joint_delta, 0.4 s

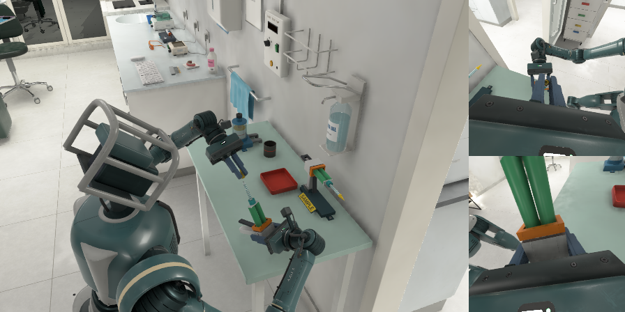R joints 40 17 -27 91 -83 92 -63, 437 -6 97, -28 86 -42, 94 33 6, 58. L joints 71 45 -37 119 -75 71 -18, 402 59 306, 18 -84 -51, -98 -10 -17, 10. Torso joints 350. Base. Camera -26 -764 1000, 37 74 -56, 89 -46 -3

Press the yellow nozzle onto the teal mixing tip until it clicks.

R500500501500501500500490 L477511502517492484492490 B500500500
